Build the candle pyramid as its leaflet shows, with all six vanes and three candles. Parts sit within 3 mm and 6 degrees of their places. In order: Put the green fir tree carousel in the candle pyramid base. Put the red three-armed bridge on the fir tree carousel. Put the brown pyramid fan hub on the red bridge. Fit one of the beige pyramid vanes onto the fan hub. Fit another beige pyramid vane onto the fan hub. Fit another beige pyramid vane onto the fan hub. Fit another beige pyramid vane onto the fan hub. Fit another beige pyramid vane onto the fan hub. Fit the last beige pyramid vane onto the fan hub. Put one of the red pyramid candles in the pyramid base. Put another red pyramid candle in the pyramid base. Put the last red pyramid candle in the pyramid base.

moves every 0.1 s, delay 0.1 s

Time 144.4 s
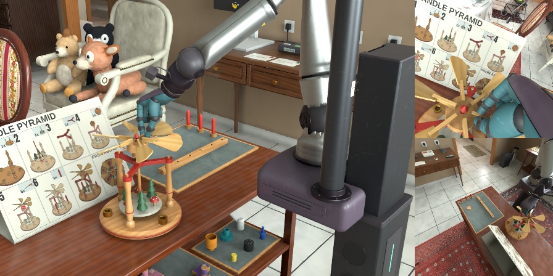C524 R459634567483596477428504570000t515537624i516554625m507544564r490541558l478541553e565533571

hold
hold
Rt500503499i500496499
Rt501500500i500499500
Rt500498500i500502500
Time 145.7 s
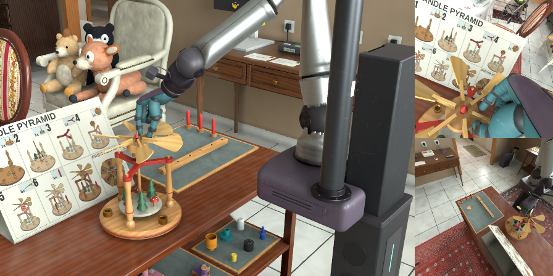C524 R459633567483596477428504569009t515530624i515564626m507544572r490540564l479539558e565533571

R501481511504500500500l500500502
R501485524508500499500m499500502
R500495538513500497500
R500504551516500496500m500500501
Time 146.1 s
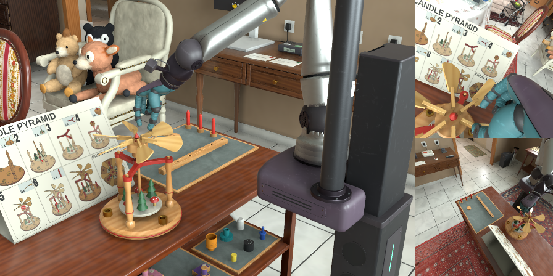C524 R458629572484597483428501569015t515525624i515568626m506543574r490540566l478539560e568532570

R500510558519500495500
R504514562520500494500
R508516562520499492500
R513519561518499490500
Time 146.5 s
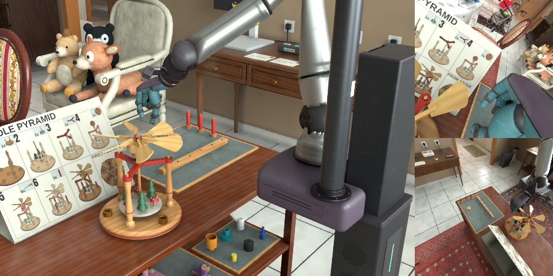C524 R458632593491599504427491568016t515525624i515569626m506543575r490540566l478539560e564534574

R517521561517499489500
R520523560516500488500
R523524558515500487500
R525525557514500486500
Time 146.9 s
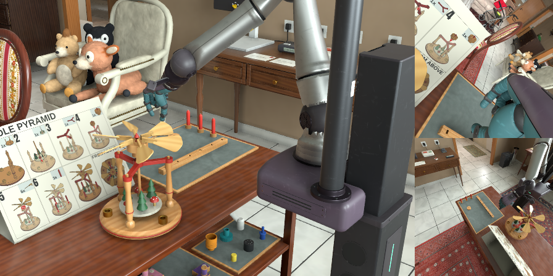C524 R464640615504597523425487565016t515525624i515569626m506543575r490540566l478539560e560537580

R526526556513500486500
R528527556513500485500
R528527555513500485500
R528527555514500485500e478533536
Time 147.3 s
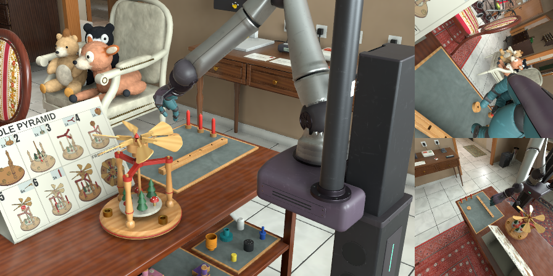C524 R472648635520590538423491563016t515525624i515569626m506543575r490540566l478539560e556542587

R528527555514500485500
R528528556513500486500
R528528556513500486500
R528528555513500486500
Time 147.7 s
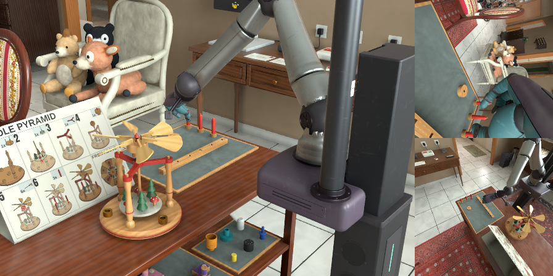C524 R482657655535578551422494562016t515525624i515569626m506543575r490540566l478539560e551550595

R528528555514500485500
R528528555514499485500e478547532
R528529555514499486500
R529528553512500488500
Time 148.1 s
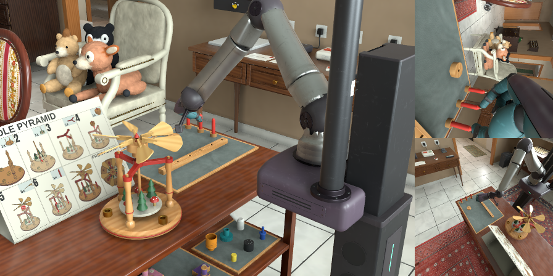C524 R491666675547562562421499561016t515525624i515569626m506543575r490540566l478539560e545559603

R528526548510500490500
R525522538507500493500
R520516526
R513510515
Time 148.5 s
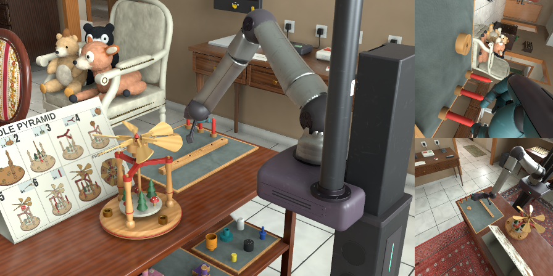C524 R500674691554549568421501562016t515525624i515569626m506543575r490540566l478539560e543571610

R507505507
hold
hold
hold
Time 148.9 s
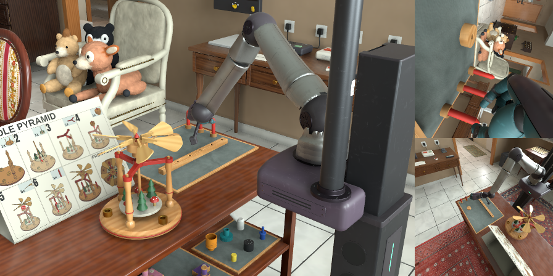C524 R502676694554548569421501561016t515525624i515569626m506543575r490540566l478539560e543573612

hold
hold
R501501498
R501502498
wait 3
R504503502
R507506506
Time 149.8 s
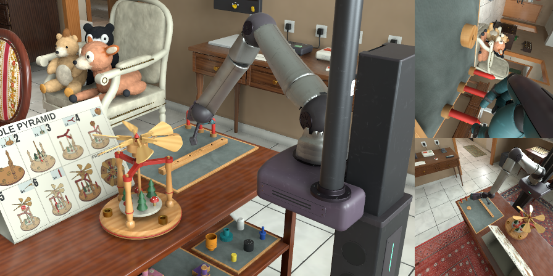C524 R502676694554548569421501561016t515525624i515569626m506543575r490540566l478539560e543574612

R512510511e500524512
R515512514
R514510513
R511507511
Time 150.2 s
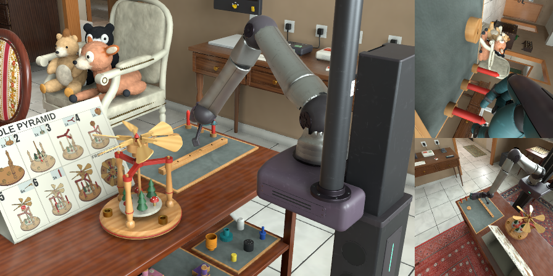C524 R505679697554548569421501561016t515525624i515569626m506543575r490540566l478539560e544576614

R507504506
hold
hold
R502500499t501505500i500494500
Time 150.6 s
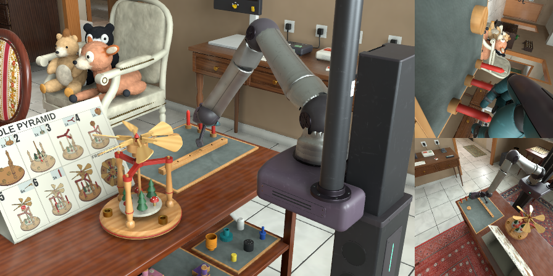C524 R507681700554548569421501561016t515525624i515569626m506543575r490540566l478539560e546578616

hold
Rt500505500i500494500
Rt500504500i501494500
Rt500504500i501494500
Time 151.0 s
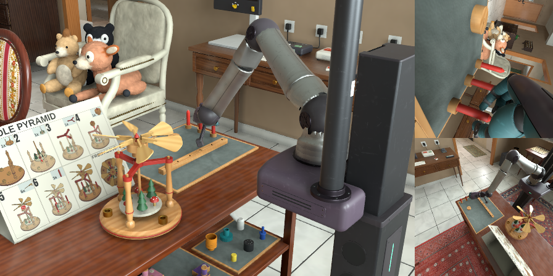C524 R507681701554548569421501561008t515530624i515563626m506543575r490540566l478539560e546578616

Rt500504500i501494500
Rt500504500i500495500
Rt500503499i500495498m500500499
Rt501507497i501492496m500500497r500500497l501501498
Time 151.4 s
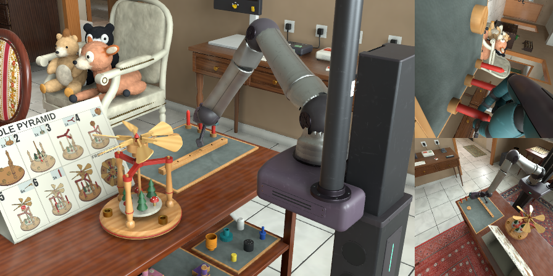C524 R507681701554548569421501561003t515533625i516558627m506543575r490540566l478539560e546578616

hold
Rt500510498i501492498m500500497r500500497l501500497
Rm500500497r500500497l500500497
Rm500500497
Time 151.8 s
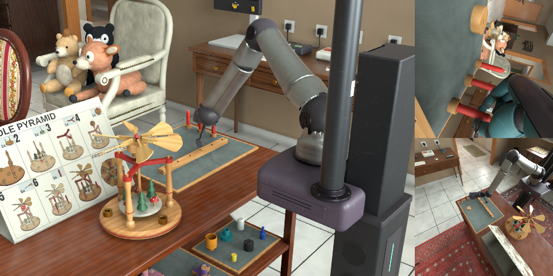C524 R507681701554548569421501561002t515533624i516557625m507543572r490540563l479539557e546578616

Rt501508498i502491497m500500497r500500497l500500498
Rm500500497l501501498
hold
Ri501491497m500500497r500501498l500501498
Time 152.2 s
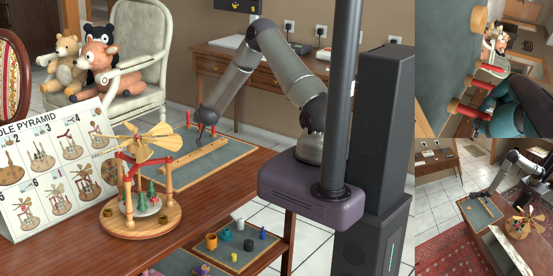C524 R507681701554548569421501561002t515534625i516557626m507544568r490540560l479540554e546578616

R502497499
R502491499
R500482495m500501499r499502499l500501499
R496473489
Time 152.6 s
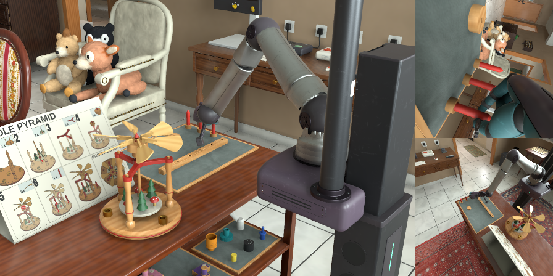C524 R507679701554548569421501561002t515534625i516557626m507544565r490541558l479541552e546577615

R490467478500499501500
R484462467e492481485
R480459458500499500500e491478481
R478457453e490477478
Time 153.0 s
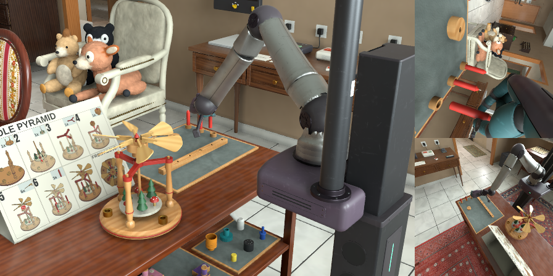C524 R503668693553549570420500560002t515534625i516557626m507545564r490543557l478542552e546568610

R476456451500499500500
R476455450
R476455450500499500500
R476455450
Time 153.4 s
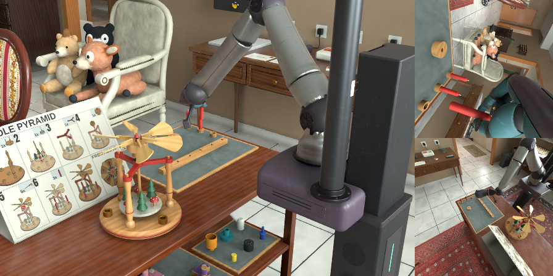C524 R495652677552549570420500559002t515534625i516557626m507545564r490543557l478542552e546556599

R476456450500499500500
R476456450e493488479
R476455451500499500500e494490481
R476455451500499499500e494492483
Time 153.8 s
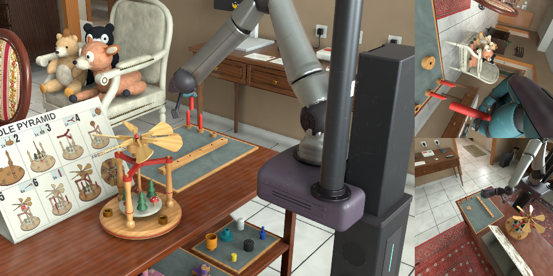C524 R486637660551549571419499558002t515534625i516557626m507545564r490543557l478542552e547546587

R476455451
R476456450500499500500
R475457450
R475458449500499500500
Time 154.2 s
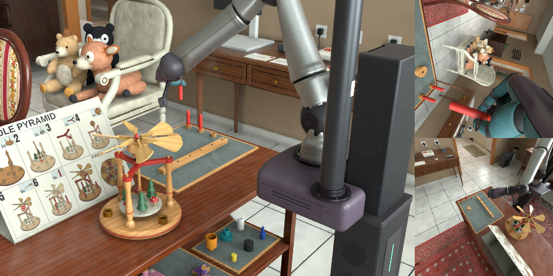C524 R477622643550548572418500557002t515534625i516557626m507545564r490543557l478542552e549539577

R474461447500499500500
R473464445500499500500
R472469443500499500500
R471474442500499500500
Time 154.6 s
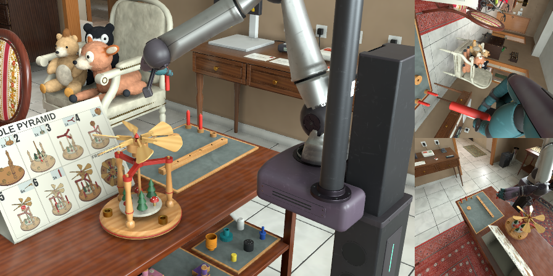C524 R468608625549548573417499556002t515534625i516557626m507545564r490543557l478542552e548536569

R470480440500499500500
R470485438500499500500
R470489437
R470494437500499500500
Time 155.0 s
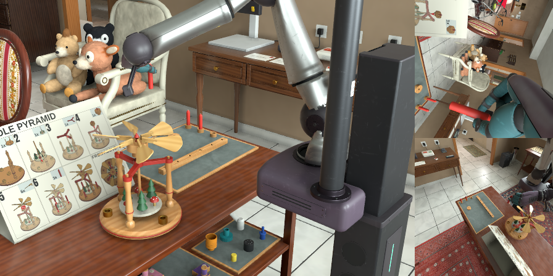C524 R457601605548548573416499555002t515534625i516557626m507545564r490543557l478542552e542538565

R469497437500499500500
R469500437500498500500
R469500437
R469501437
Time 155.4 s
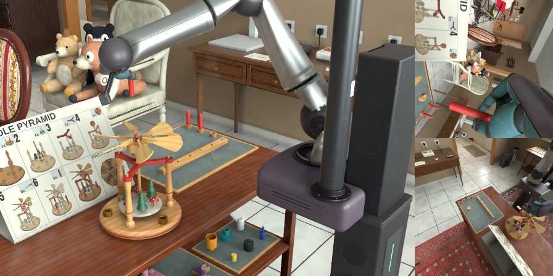C524 R446600583547548574416499554002t515534625i516557626m507545564r490543557l478542552e530543560

R469501437501499500500
R469501437
R470503437501498500500
R470506437
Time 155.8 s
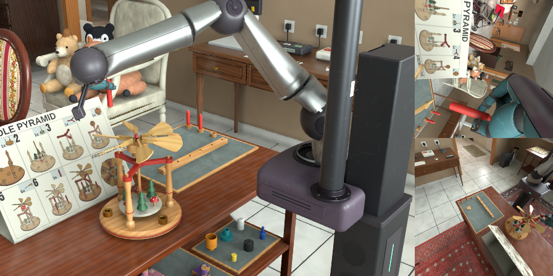C524 R435600562546548575415499553002t515534625i516557626m507545564r490543557l478542552e517552550

R472515440500498500500
R474527444500498500500
R479541454
R485554466500498501500
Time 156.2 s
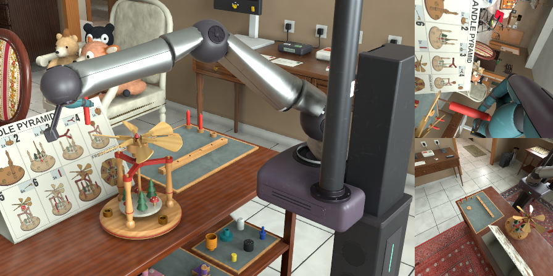C524 R424606541545547576414499551002t515534625i516557626m507545564r490543557l478542552e505565535

R493563480500498501500
R499568493
R504571501500498500500
R506571507
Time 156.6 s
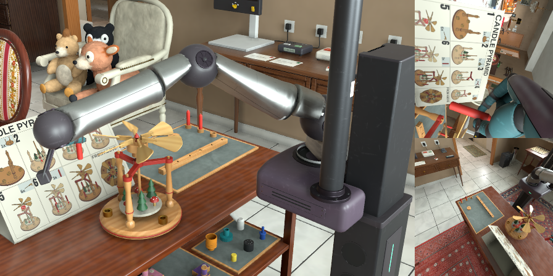C524 R421627535543547577413499549002t515534625i516557626m507545564r490543557l478542552e499577528

R508571509500498500500
R508570510
R510568512
R512564517
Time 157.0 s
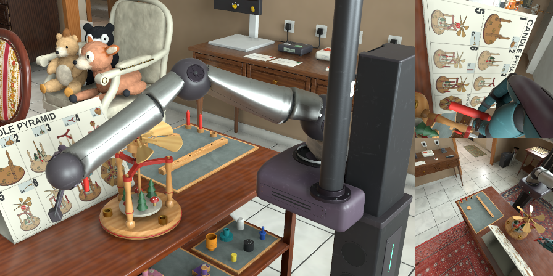C524 R423651538542547578412499548002t515534625i516557626m507545564r490543557l478542552e495586531

R516553525
R521539534499499500500
R522525535
R519516529
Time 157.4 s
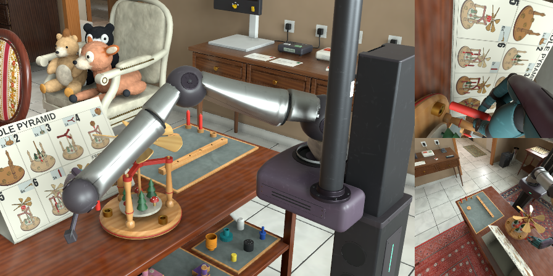C524 R427668547541547578412499547002t515534625i516557626m507545564r490543557l478542552e492592536

R513509518
R507504509
hold
hold
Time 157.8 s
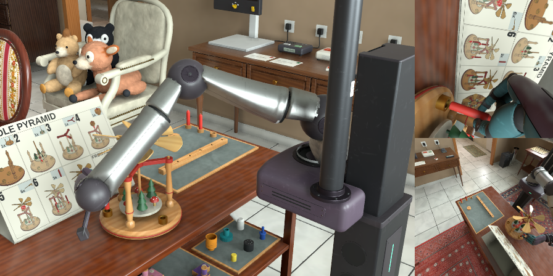C524 R431671553541547578412499547002t515534625i516557626m507545564r490543557l478542552e493589542

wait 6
R503501501500500501500
hold
R503504501
R502507500t501509497i501492498
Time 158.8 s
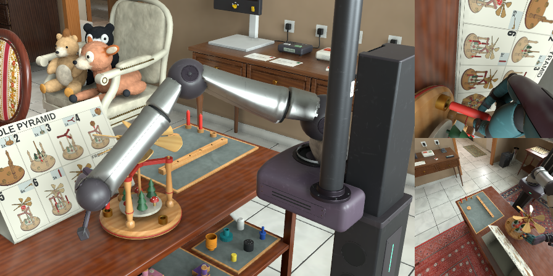C524 R431671554541547578412499547002t515534625i516557626m507545564r490543557l478542552e493589543

R502510500
R502511500
R502511500
R502510499
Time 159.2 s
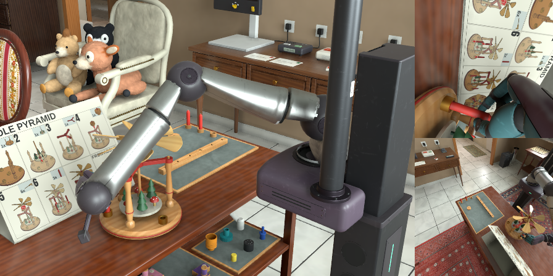C524 R431674554541548578412498547002t515534624i516558626m507545564r490543557l478542552e492591543

hold
hold
R502501500
hold
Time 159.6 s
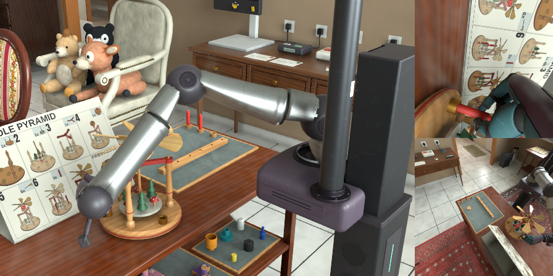C524 R431677554541548578412498547002t515534624i516558626m507545564r490543557l478542552e492592542

hold
hold
Rt501506499i501493498
Rt500502499i500498499
Rt500499500i500501500
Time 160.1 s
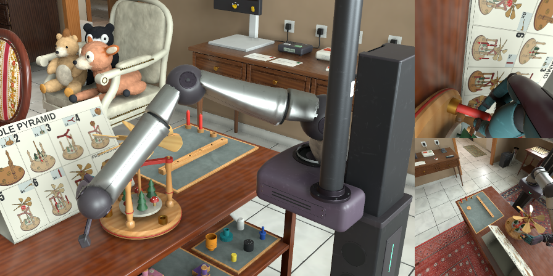C524 R431677554541548578412498547002t515534624i516558626m507545564r490543557l478542552e492593542

Rt500497500i499503500
Rt500495500i499505500
Rt500489500i499512499m500500502r500500503l500500502
Rt500494500i499509499m500497505r500500504l500498505
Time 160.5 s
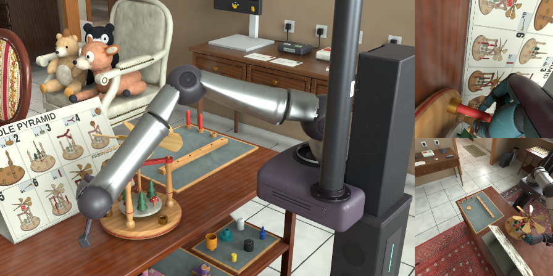C524 R431677554541548578412498547007t515531624i515561626m507545564r490543557l478542552e492593542

Ri500505499m500499507r500498505l500499504
Ri501500500r500500503
Ri500499500m499501504r500500502l500500502
R501500499i500499500r500500502
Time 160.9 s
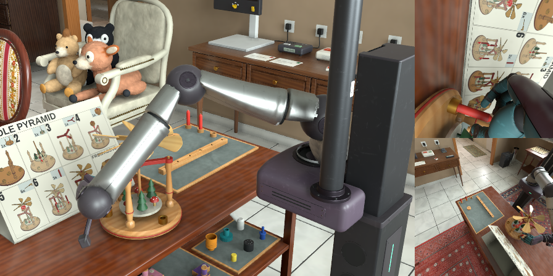C524 R431677554541548578412498547017t515525624i515570625m507543571r490541562l478540556e492593542

R499498495m500500502
R496494489m500500502r500500502l501500501
R491486479r500499501
R486476470r500499501
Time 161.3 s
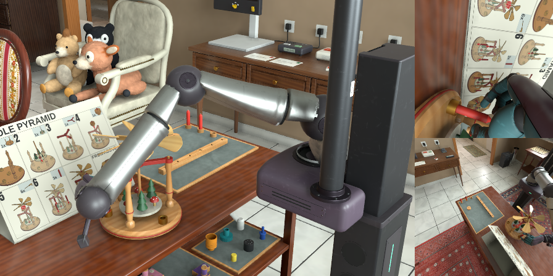C524 R430676552541548578412498547016t515525624i515569625m506543574r490541564l478540558e492593541

R484465465r500499501l500499501
R484456465
R486447470
R488442476499499500500
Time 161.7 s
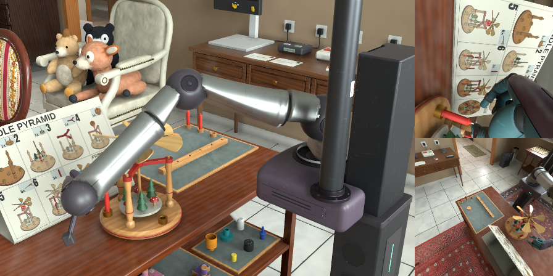C524 R425666542541548578412498547016t515525624i515569625m506543574r490540566l478539559e492592534

R490439488499497500500l501500500
R490438500499494501500
R490440514499489501500
R490443526499486501500
